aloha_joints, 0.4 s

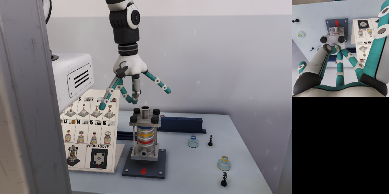R joints 30 15 144 -4 17 -59, 343 -168 272, 6 -5 -100, 85 53 2, 6, tips 0 -10 146, 113 -37 129, 7 8 147, -7 9 147, -112 -36 129. Torso joints 936. Base. Camera -326 -287 520, 94 11 -34, 11 -99 -1
[0.523, 0.255, 2.514, -0.062, 0.298, -1.025, 0.04, 0.000, -0.010, 0.146, 0.113, -0.037, 0.129, 0.007, 0.008, 0.147, -0.007, 0.009, 0.147, -0.112, -0.036, 0.129, 0.936, 0.000, 0.000, 0.000]

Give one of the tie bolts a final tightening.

[0.523, 0.432, 2.496, -0.126, 0.137, -1.057, 0.03, 0.000, -0.011, 0.147, 0.112, -0.037, 0.129, 0.006, 0.008, 0.146, -0.006, 0.009, 0.147, -0.112, -0.036, 0.129, 0.936, 0.000, 0.000, 0.000]
